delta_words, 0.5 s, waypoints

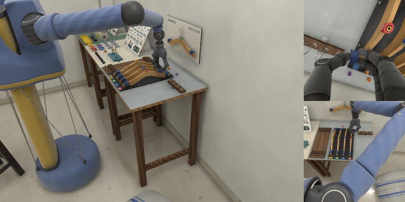R 42 729 1566, 4 100 4, -71 0 70, 18, tips 0 -20 176, 15 20 177, -15 20 178. Base. Camera 1651, -2 54 84, 100 4 0

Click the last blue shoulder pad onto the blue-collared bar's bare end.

R right 14 up 4 away 116 tipaway 1 cw 18 tipright 2 close 15t500518492i500486495m500485495
